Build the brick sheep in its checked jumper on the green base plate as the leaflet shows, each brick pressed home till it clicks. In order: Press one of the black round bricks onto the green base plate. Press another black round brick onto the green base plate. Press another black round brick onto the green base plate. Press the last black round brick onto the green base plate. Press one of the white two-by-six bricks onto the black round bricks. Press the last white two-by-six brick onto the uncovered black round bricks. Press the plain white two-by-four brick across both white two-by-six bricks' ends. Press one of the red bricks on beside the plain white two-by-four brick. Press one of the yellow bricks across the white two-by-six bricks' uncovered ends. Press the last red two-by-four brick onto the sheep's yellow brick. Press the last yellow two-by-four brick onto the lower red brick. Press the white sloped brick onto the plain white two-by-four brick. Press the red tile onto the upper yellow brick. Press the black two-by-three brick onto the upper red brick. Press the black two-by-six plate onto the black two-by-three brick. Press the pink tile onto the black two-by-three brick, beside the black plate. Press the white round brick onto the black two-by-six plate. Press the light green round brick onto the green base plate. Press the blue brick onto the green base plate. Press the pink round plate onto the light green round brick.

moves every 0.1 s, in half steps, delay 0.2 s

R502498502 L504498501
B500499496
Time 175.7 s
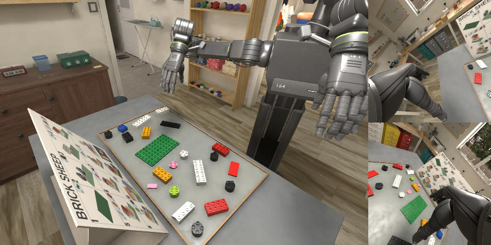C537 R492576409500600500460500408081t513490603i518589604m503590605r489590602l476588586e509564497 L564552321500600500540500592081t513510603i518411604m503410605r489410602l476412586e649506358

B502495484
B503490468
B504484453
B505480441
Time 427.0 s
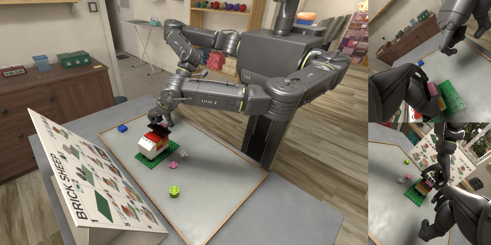C537 R493602415500600500437500422027t513512590i513567592m505537562r491534556l482533550e486545505 L480606387513599504583492446027t513488591i514434592m506464557r492466550l482467546e566561357

L529510485502470516500l500500502
L523518491r500500503
L513520495l500500501e515504486
L508520498500496502500
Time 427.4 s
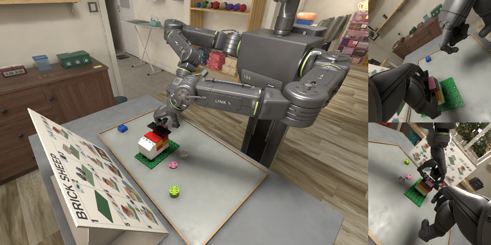C537 R493601415500600500437500422027t513512590i513567592m505537562r491534556l482533550e486545505 L484606385503600505592499461027t513488591i514434592m506464562r492466554l482467549e574561348

L504518499r500500501
L504516501
L504514499i499499501
hold
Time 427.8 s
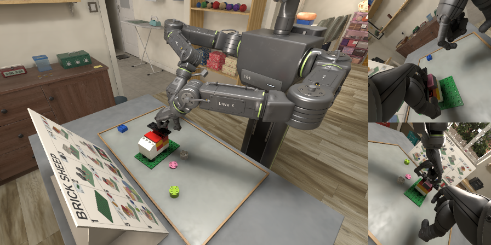C537 R493601415500600500437500422027t513512590i513567592m505537562r491534556l482533550e486545505 L484608385501600506593501462027t513488591i514434590m506464562r492466555l482467549e575561347

L504510499
L504504499
L504496499i499499503
L504484499
L504470499i499498503
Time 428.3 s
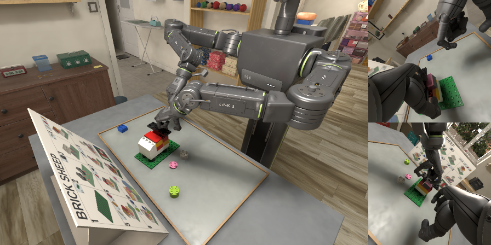C537 R493602415500600500437500422027t513512590i513567592m505537562r491534556l482533550e486545505 L485608385501600506593501462027t513488591i513434590m506464562r492466555l482467550e575561347

L504464499
L504464501i500501500
L504476501i500501499
hold
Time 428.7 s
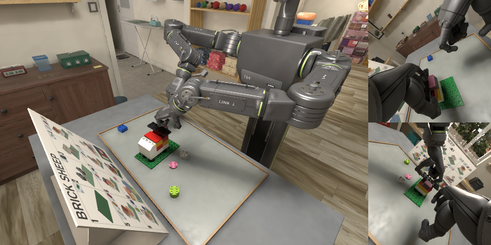C537 R493602415500600500437500422027t513512590i513567592m505537562r491534556l482533550e486545505 L485605384502600506593500462028t513488591i513432593m506464562r492466555l482467550e575559347

L502494500
Li500500499
hold
hold
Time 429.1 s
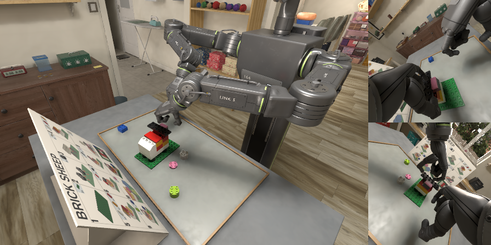C537 R493602415500600500437500422027t513512590i513567592m505537562r491534556l482533550e486545505 L485602384502600506593500462028t513488591i513433592m506464562r492466555l482467550e575558347

hold
Rt501499503i500503504m500500504
Rt503493510i502510511m499503519
Rt500486513i503517513m498521536
Rt499481509i504517507m499541536
Rt499485503i505508502m501548522
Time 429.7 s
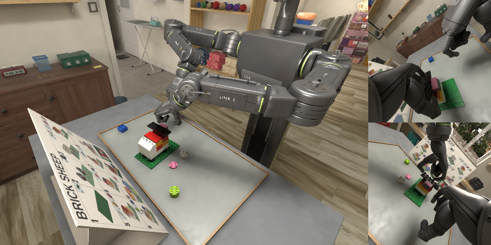C537 R493602415500600500437500422036t515508597i514575600m505537575r491534556l482533550e486545505 L485602385502600506593500462028t513488591i513433591m506464562r492466555l482467550e575558347

Rt499493500i504504499m502531506
Rt499497500m501517501
Rt499498500
hold
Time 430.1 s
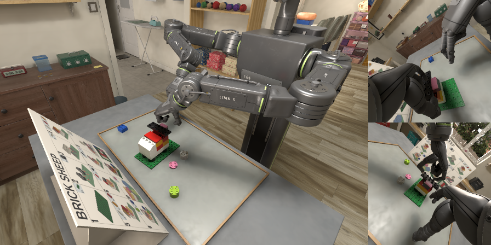C537 R493602415500600500437500422081t513491603i519588604m505585605r491534556l482533550e486545505 L485602385502600506593500462028t513488591i513433591m506464562r492466555l482467550e575558347

Rt500510501i500491501m500491500 L503492495
Rt500511501i500485501m500488499 L505478487
R505496493t500514501i500485501m500489500 L507472468496506501500
R506494480500498500500t500512500i501487500m500489500 L512476444489516505500
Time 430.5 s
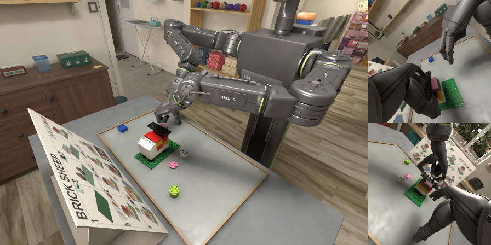C537 R493602415500600500437500422071t513497604i519580605m505582605r491534556l482533550e486545505 L485602384502600506593500462028t513488591i513433591m506464562r492466555l482467550e575558347

R510490461500496500500t500510500i500494500m500489500 L515488423482526510500
R511486440500492500500t500506500i500496500m500495500 L519504410478534513500
R515484419500490500500t500501500i500499500m500499500 L519514403477536515500e528516477
R517482402500488500500t500505500i500497500m500499500r500500499l500500499 L519522403475538516500e532520478
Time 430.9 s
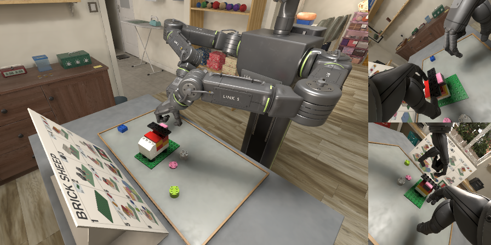C537 R493601412500600500438500421048t513509605i520569605m505570605r491534556l482533550e485544501 L486599376500600499589500454028t513488591i513433591m506464562r492466555l482467550e579558344

R521490393500486500500t500501500i500499500m500498500r501500500l501500500 L519524403475538518500e528518479
R522504388498486502500t500503500i500498500r500500499e501496387 L520524405476538520500
R522522387498486502500t500499500i500501500m500498500r500500501e505506386 L520524405478538519500
R520536389498486502500 L519524403478538521500
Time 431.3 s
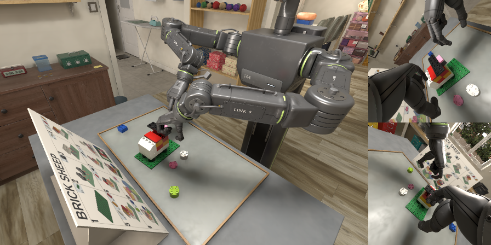C537 R495599397501600500443501418044t513512605i520567605m505569605r492534555l482533550e484542485 L488602360490599488578500437028t513488591i513433591m506464562r492466555l482467550e584561341

R518552398498486500500i500501500 L520526405479538523500
R516568408498486500500 L520526407481538523500
R513578431498486500500 L520524414482534522500
R509584457498488500500 L514518427487526517500
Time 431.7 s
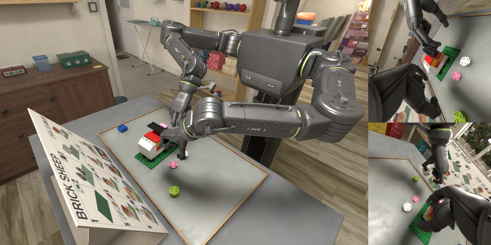C537 R498605380500600500450500414044t513511605i520568605m505568605r492534556l483533550e486545469 L491606345475595480564501423028t513488591i513433591m506464562r492466555l482467550e589565338

R504576481498490500500e504544472 L511514448492518512500
R501564496498492500500
R500546502
L504498499498500500500
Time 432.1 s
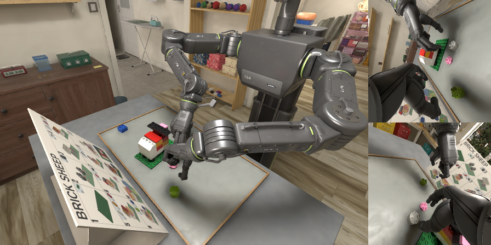C537 R500617372500600500455500410044t513511605i520568605m505568605r492534556l483533550e487552463 L492609334464591479552501415028t513488591i513433591m506464562r492466555l482467550e590569338

hold
L502498502
hold
hold
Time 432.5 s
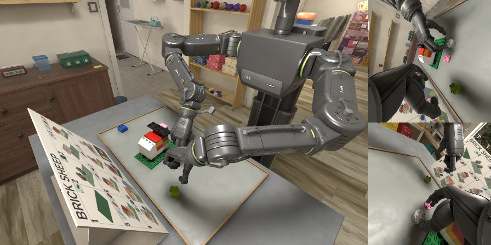C537 R500621372500600500457500410044t513511605i520568605m505568605r492534556l483533550e487554462 L493609333463590478551500414028t513488591i513433591m506464562r492466555l482467550e591569338

hold
hold
R501498504
L501498504
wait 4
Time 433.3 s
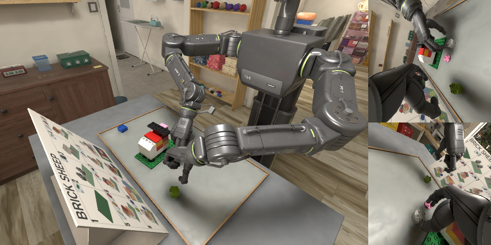C537 R500621373500600500457500410044t513511605i520568605m505568605r492534556l483533550e487554463 L492609333463590478551500414028t513488591i513433591m506464562r492466555l482467550e590569338

R502506502
R502516502
R502524502
R502530502
R502530502
R502530502t500503500i500497500m500497500
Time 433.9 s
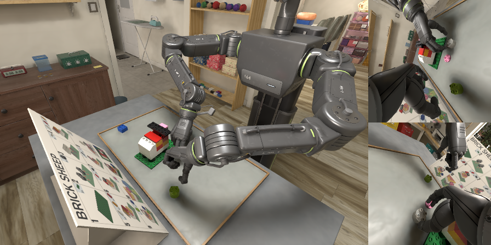C537 R500624372500600500457500410044t513511605i520568605m505568605r492534556l483533550e487556462 L492609333463590478551500414028t513488591i513433591m506464562r492466555l482467550e590569338

R502524502t500505500i500495500m500495500
R500518502i500495500m500495500
R500510502t500504500i500495500m500495500
Rt500504500i500495500m500495500
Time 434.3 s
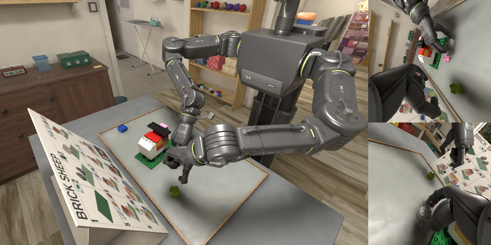C537 R500629372500600500457500410037t513514605i520564605m505564605r492534556l483533550e487559462 L492609333463590478551500414028t513488591i513433591m506464562r492466555l482467550e590569338

R502502502t500504500i500495500m500495500
Rt500505500i500495500m500495500
Rt499500500i500498500m501500500
R502496502t500509498i500497499m500497498r500500499l500500499
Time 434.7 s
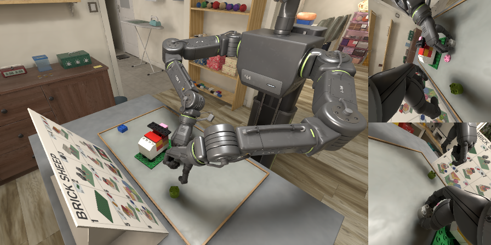C537 R500630372500600500457500410028t513518605i520558605m505558606r492534556l483533550e487559462 L492609333463590478551500414028t513488591i513433591m506464562r492466555l482467550e590569338

R504480501t501517495i499493498m500493497r500500497l500500498
R508456500500502500500t503524493i499490497m499489496e501470496 Le495502503
R508422500500506500500t502522493r500500497l501500498e502448498
R506394501500512500500i498488497m500488496l501500498
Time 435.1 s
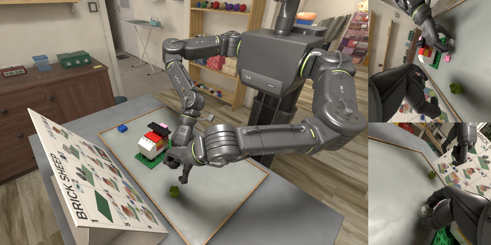C537 R500628372500600500457500410025t513520604i520558605m505558605r492534554l482533549e487558462 L492609333463590478551500414028t513488591i513433591m506464562r492466555l482467550e590569338

R490372508500518500500r500500498
R469364517500522500500r500500498l500500498
R438374532500524500500
R412396544500524500500t502522493i499489497r500500498l500500498e494450555
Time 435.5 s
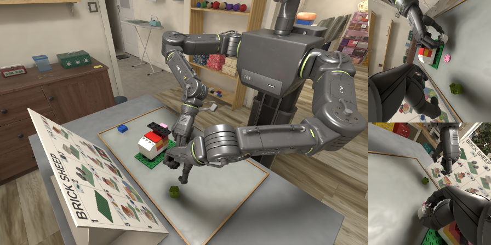C537 R500613372500600499451500413025t513520604i520557605m505558605r492533552l483533547e487548464 L492609333463590478551500414028t513488591i513433591m506464562r492466555l482467550e590569338

R394432550502522500500
R392466551500520500500r500501498l500501498
R413500542
R439520530
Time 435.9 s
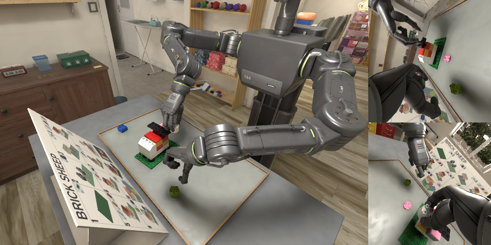C537 R487598378500600500441500420025t513520604i520557605m505558605r492533550l482533545e485542473 L492609333463590478551500414028t513488591i513433591m506464562r492466555l482467550e590569338

R467522518
R486514509t503522493r499501499l500501499
hold
hold
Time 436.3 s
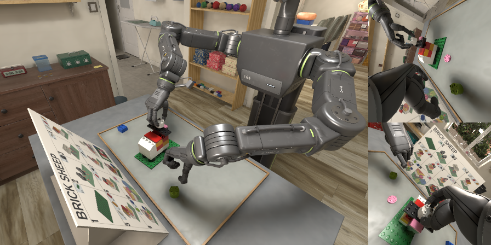C537 R476600383500600499437500422025t513520604i521557605m505558605r492534548l482534543e484544477 L492609333463590478551500414028t513488591i513433591m506464562r492466555l482467550e590569338

hold
R502500502r500501499
R502502502
R502506502
R502508502
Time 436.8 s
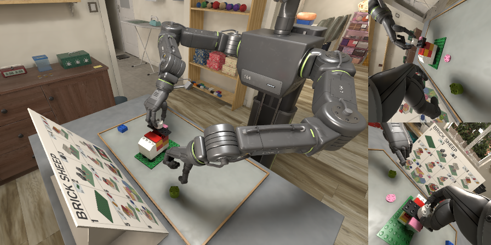C537 R476600383500600499437500422025t513520604i521557605m505558605r491536547l482535543e484544477 L492609333463590478551500414028t513488591i513433591m506464562r492466555l482467550e590569338

R502510502
R502510500
R502512500
R502514502
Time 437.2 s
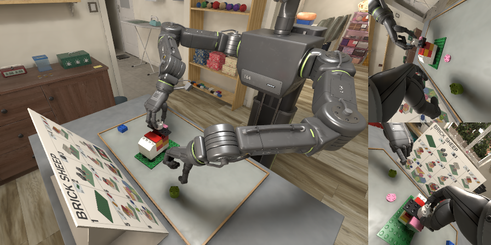C537 R476602383500600500437500422025t514520604i521557605m505558605r491536547l482535543e484545477 L492609333463590478551500414028t513488591i513433591m506464562r492466555l482467550e590569338

R502516502
R500518502
R500516502
hold
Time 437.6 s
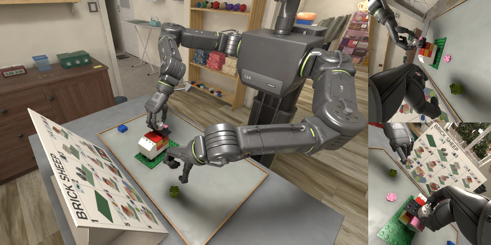C537 R476603383500600499437499422024t513520604i520557605m505557605r491536547l482535543e484546477 L492609333463590478551500414028t513488591i513433591m506464562r492466555l482467550e590569338

hold
L500498500
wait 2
Li500499502m500500501
Lt501503506i501495508m499499510
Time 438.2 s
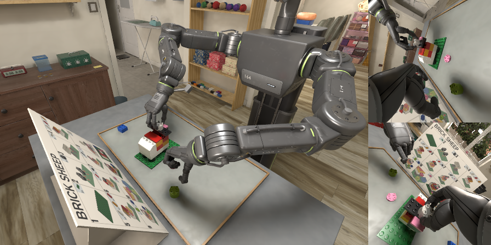C537 R476603383500600499437499422024t513520604i520557605m505557605r491536547l482535543e484546477 L492609333463590478551500414028t513488591i513433591m506464562r492466555l482467550e590569338

Lt502511512i502486513m498488530
Ri498489497m500490497 Lt502518511i505482510m499468539
Lt499518506i505488505m500451531
Li505496501m501463514
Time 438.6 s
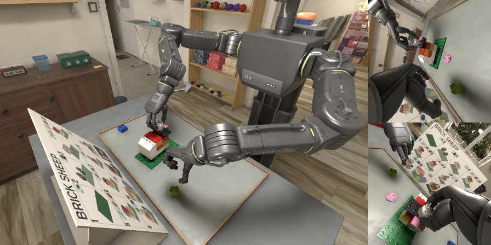C537 R476603383500600499437499422024t513520604i520557605m505557605r491536547l482535543e484546477 L492609333463590478551500414051t515499602i515418604m504453592r492466555l482467550e590569338

Li503497500m501476502
Lm501490499
hold
Rt502520494i498490497m500491497 Lt499496501i500502501m500500499
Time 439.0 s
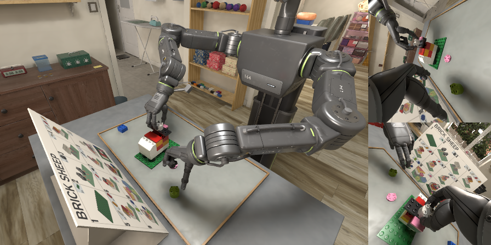C537 R476603383500600499437499422025t513520604i520557605m505557605r491536547l482535543e484546477 L492609333463590478551500414081t513510603i520411604m505412606r492466555l482467550e590569338

R502508502t501509498i499496499m500496499 L500502502t499490501i500510501m500507500
R502500502500500500500t500499500i500501500m500500501 L500504502t500485501i500514501m500512500
R502498502m500501500 L500508502t500488500i500512500m500512500
Rt500499500i500502500m500502500 L502512502t500490500i500510500m500512500
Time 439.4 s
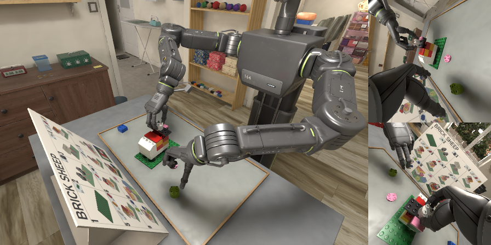C537 R476603383500600499437499422026t513519604i520558605m505558605r491536547l482535543e484546476 L492609333463590478551500414069t513500605i520421606m505418605r492466555l482467550e590569338

Rt500499500i500502500m500502499 L504516501t500496500i500504500m500510500
R503496503t500497500i500504500m500504500 L505518503t500495500i500504500m500505500
R501484504t500494500i500506500m500506500r500500503l500500502 L502522502t500498500i500499500m501500500
R498468509t500499500i500502500m500501500r500499503l500499503e503480503 L502526502t500494500i500502500m500501500r500500499
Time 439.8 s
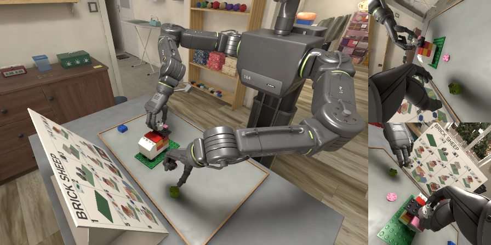C537 R476603383500600499437499422031t513517604i520560605m505561605r491536547l482535543e484546477 L492612333463590478551500414049t513491605i520429606m505430605r492466555l482467550e590570338

R490452527500510500500t500496500i500505500m500505500r500498506l501498505 L502528502t500499500i500503500m500502500r500501500
R479446552500524500500r500500504l500499503 L502528502t500497500i500502500
R468458579500538500500r500500503 L503526503t500501500i500502500r500500501
R461480599500546500500r500500502l500500501 L503524503
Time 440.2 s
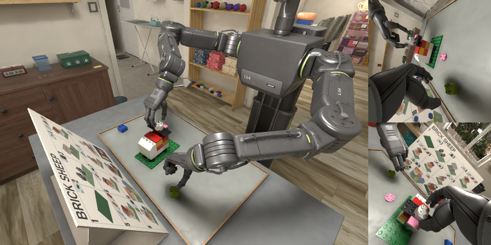C537 R475597386500600499434499425041t513512604i520566605m505566605r491534552l482533547e484542480 L492616333463590478551500414044t513488605i520432606m505432605r492466555l482467549e590572339

R455500610500550500500l500500501 L503522503
R452516615502552500500e502506573 L502518502
R450522616502552500500r500500501l500500501e504510573 L502516502
R450524616502552500500l501500501e507506570 L502512502
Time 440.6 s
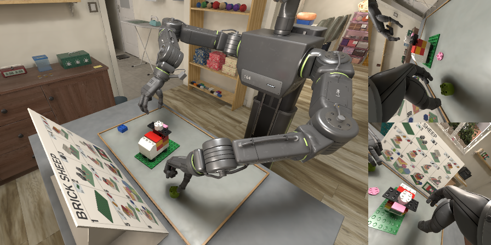C537 R468595402500600499417499444044t513511604i520567605m505568605r492534554l481533548e484542492 L492620333463590478551500414044t513488605i520433606m505432605r492466556l482467550e590574340

R452524613502550500500e511500565 L502508502
R455522609502548500500l501500501e513496557
R460520595502542500500
R468516577500532500500
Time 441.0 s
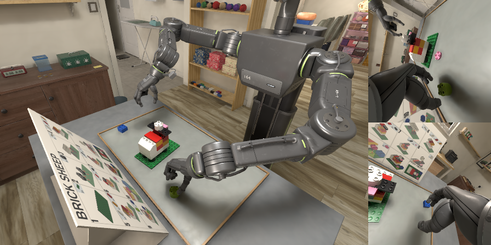C537 R459600421500600499404500471044t513511604i520567605m505568605r492534555l482533549e486542503 L492622333463590478551500414044t513489605i520433606m505432605r492466556l482467550e590575340

R479510552500520500500
hold
hold
hold
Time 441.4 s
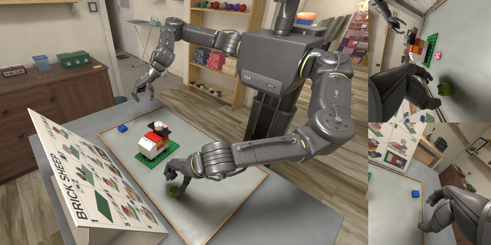C537 R455602429500600499402500482044t513511604i520567605m505568605r492534555l482533550e487544509 L492622333463590478551500414044t513489605i520433606m505432605r492466556l482467550e590575340

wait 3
L504500499
R504498499
hold
hold
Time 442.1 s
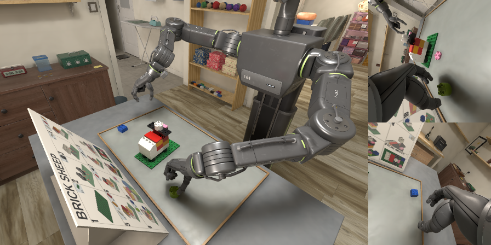C537 R455602429500600500402500482044t513511604i520567605m505568605r492534555l482533550e487544509 L492622333463590478551500414044t513489605i520433606m505432605r492466556l482467550e590575340

hold
L504506501
L504514501
L504524501
L504528501
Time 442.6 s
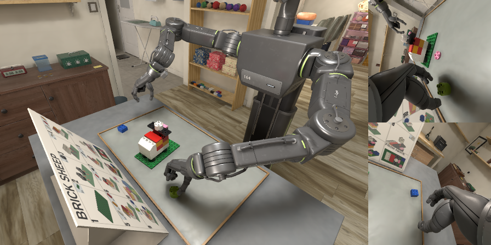C537 R455602429500600500402500482044t513511604i520567605m505568605r492534555l482533550e487544509 L493623333463590478551500414044t513489605i520433606m505432605r492466556l482467550e590576340

L504530501
L502528502t500497500i500503500m500503500
L502524502t500495500i500505500m500505500e489504507
L502518502i500505500m500505500e491502506
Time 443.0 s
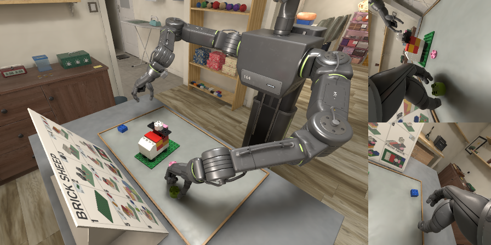C537 R455602429500600500402500482044t513511604i520567605m505568605r492534555l482533550e487544509 L493627333463591478551500414043t513488605i520433606m505433605r492466556l482467550e589578341

Lt500495500i500506500m500505500
Lt500496500i500506500m500505500
Lt500495500i500506500m500505500
Lt500495500i500506500m500505500
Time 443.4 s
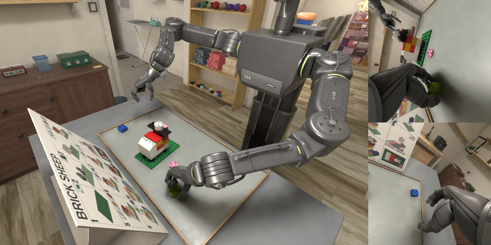C537 R455602429500600500402500482044t513511604i520567605m505568605r492534555l482533550e487543509 L493630333463590478551500414030t513482605i520440606m505439605r492466556l482467550e589578341

Lt500499500i500502500m500501500
L502496502t501490497i499505498m500504498r500500499
L505484505t501481495i499509497m500507497r500500497l501500498
L509468514500502500500t502476492i498512496m500510496
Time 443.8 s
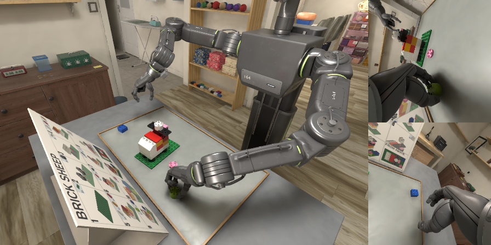C537 R455602429500600500402500482044t513511604i520567605m505568605r492534555l482533550e487543509 L493630333463590478551500414027t513481605i520443606m505442605r492466555l482467549e589578341

L520458536500512500500
L534456562500526500500i498512497m499511497r500500498l501500498
L544468586500536500500m499511496r500500498
L549480602500544500500r500500498l500500498
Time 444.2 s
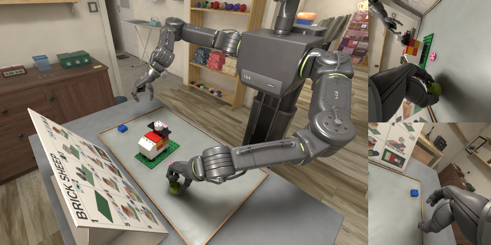C537 R455602429500600500402500482044t513511604i520567605m505568605r492534555l482533550e487543509 L495625338462590480547500412025t513480604i520443605m505442605r492466553l483467547e592576339

L546490615500548500500e517502492
L539494620502548500500i499513496r500500498l500500498
L522496624502550500500
L506498626502550500500
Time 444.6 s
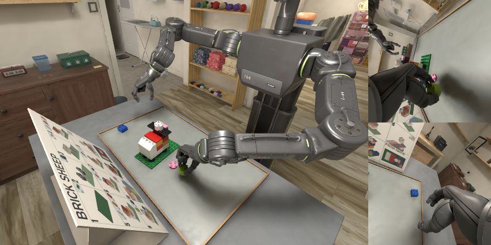C537 R455602429500600500402500482044t513511604i520567605m505568605r492534555l482533550e487543509 L501622357458590490522499403025t513480604i520443606m505442605r492466550l482467545e596577337

L485500624502550500500r500499498l500499499
L467500620500548500500
L457506610500544500500
L452510595500536500500e412502565
